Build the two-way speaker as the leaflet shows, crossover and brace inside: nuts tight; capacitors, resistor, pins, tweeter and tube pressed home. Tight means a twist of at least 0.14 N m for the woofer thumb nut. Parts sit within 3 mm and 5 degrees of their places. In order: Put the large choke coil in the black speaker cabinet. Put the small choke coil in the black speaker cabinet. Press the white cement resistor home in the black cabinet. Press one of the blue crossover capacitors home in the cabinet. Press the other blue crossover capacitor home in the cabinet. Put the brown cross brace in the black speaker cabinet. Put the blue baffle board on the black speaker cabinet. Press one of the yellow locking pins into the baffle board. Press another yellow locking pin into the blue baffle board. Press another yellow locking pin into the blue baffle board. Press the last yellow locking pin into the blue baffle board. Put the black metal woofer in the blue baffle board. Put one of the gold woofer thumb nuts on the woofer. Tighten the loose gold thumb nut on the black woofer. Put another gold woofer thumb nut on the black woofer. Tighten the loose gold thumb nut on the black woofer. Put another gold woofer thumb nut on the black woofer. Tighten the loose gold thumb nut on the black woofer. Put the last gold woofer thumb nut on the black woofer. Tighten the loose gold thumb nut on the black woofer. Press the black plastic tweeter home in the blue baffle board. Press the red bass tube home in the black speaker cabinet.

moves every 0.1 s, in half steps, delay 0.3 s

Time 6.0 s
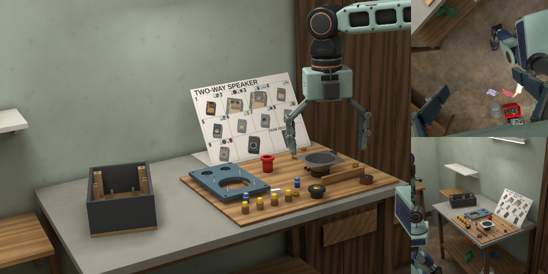C518 R559614569499600500600501501138e638542529

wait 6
Re492512485
Re489520477
hold
hold
hold
hold
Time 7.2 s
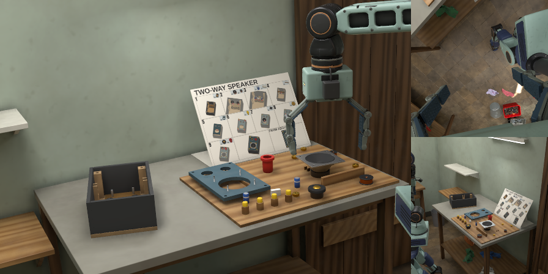C518 R559614569499600500600501501138e637545527

hold
B501501501
B503505504
B505509507
B507513509
B508516512
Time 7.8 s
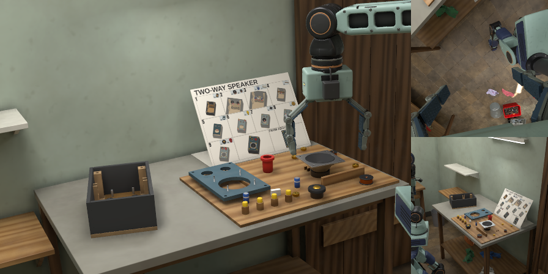C518 R558614569499600500600501502138e636545527

B511520515
B513524518
B514527520
B515530523
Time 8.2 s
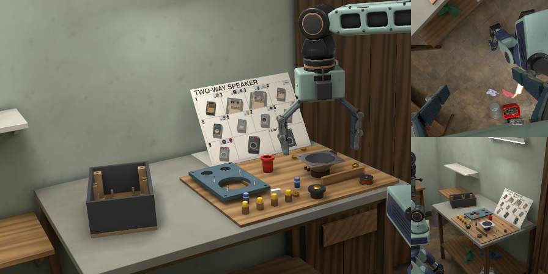C518 R554614569499600500600501504138e633545529

B517532524
B518534526
B519536527
B519537528
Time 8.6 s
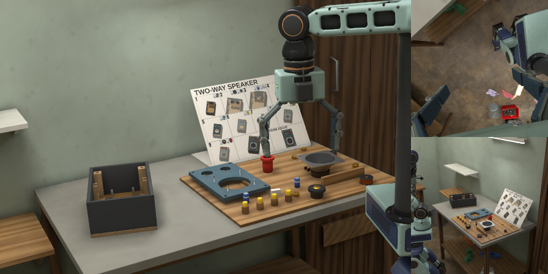C518 R543614569499600500599501510138e624545534

B520539529
B520539529
B520539529
B520538529
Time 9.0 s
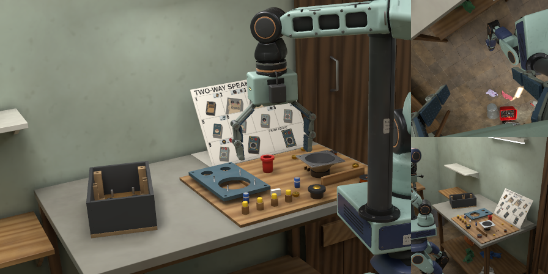C518 R526614568499600500598501519138e608545541

B520538529
B519537528
B518536527
B517533525
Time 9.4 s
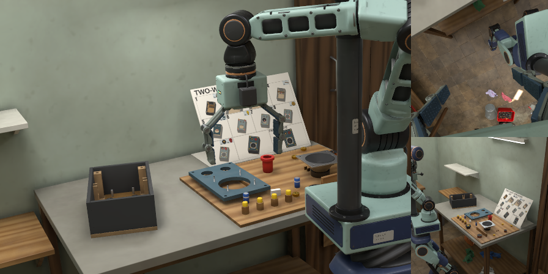C518 R512614566499600500596501527138e598545545

B517531523
B515528521
B513525519
B511522517
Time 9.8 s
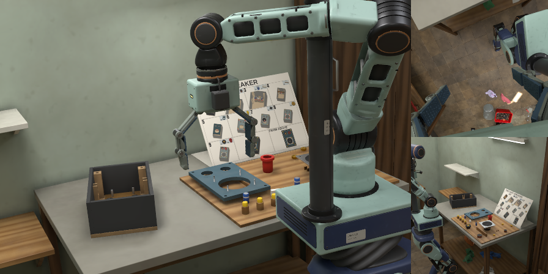C518 R497614562499600500594500535138e585545548

B510519514
B509515512
B506511508
B504507505
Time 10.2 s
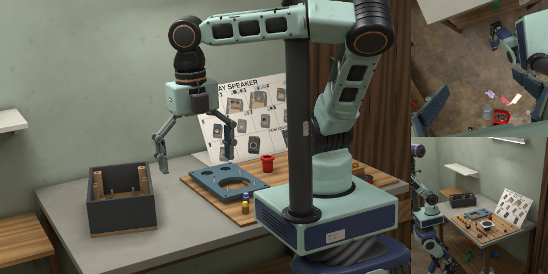C518 R486614559499600500591500541138e573545551

hold
hold
hold
hold
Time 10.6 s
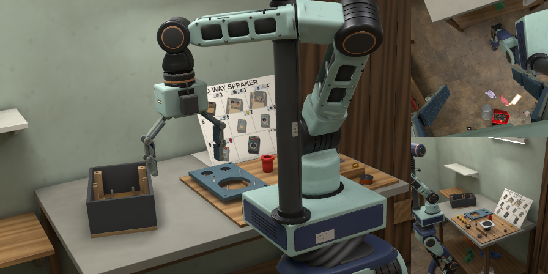C518 R482614558499600500591500543138e570545551

hold
R501488504
R503476508
R503482508e501508490
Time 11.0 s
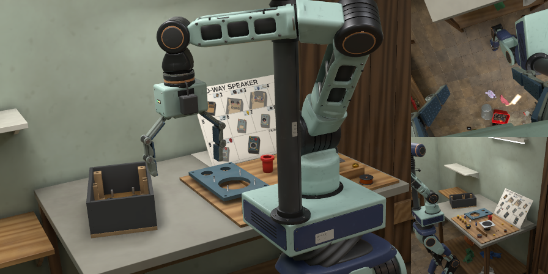C518 R482614558499600500591501542138e571545551

R500494502e496524470
Re493532463
R505496520500502500497e496522474
R516484556500506500500
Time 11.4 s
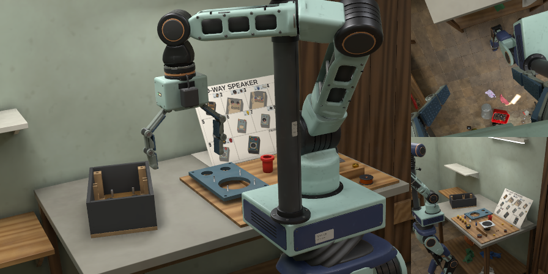C518 R482611559499600500591501542138e571545551

R521482562500506500500e504502497
R511492533e492524475
R501500506e480542456
Re473548451
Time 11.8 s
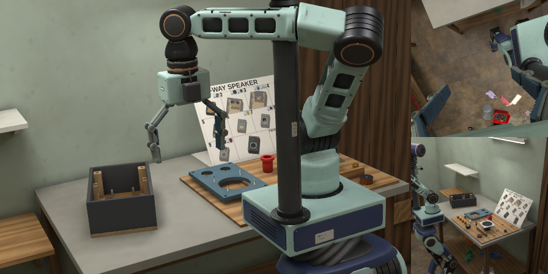C518 R485608568499600500592501540135e571549546

R500500500502500500497e471548453
R508504529502502500500e485520482
R523508576502508500500e497492506
R525508579500508500500e493492505
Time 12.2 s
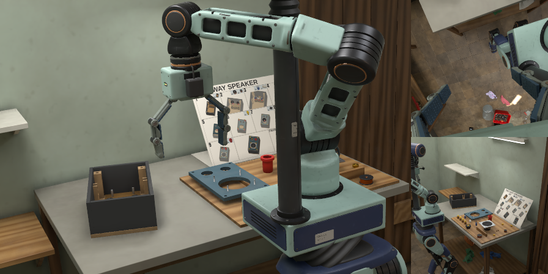C518 R485608569499600500592501539135e568556539

R511504539e480514485
Re474532473
R502504512502502500497e472530476
R516512556502506500500e470514488
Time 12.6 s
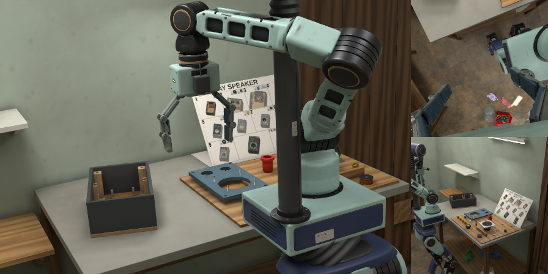C518 R489609581499600501593501536132e564559536

R527520593502508500496e454510492
R523518578502506500500e459508496
R511508533
R503500506
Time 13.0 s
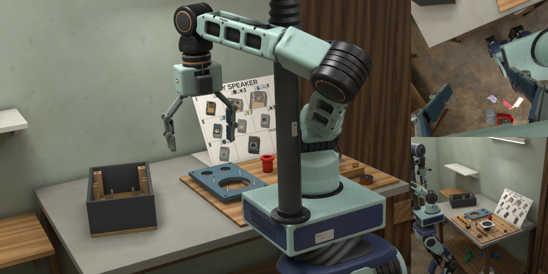C518 R491611589499600502594501533127e560563533

hold
hold
hold
R496484486508498501504
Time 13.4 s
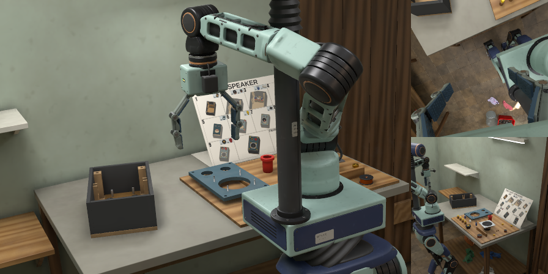C518 R494613596499600502595501531126e554564533

R488466473519494503497
R482446458527490508500e551522487
R475432451532488512489e557520490
R470416444537486517500e558516496
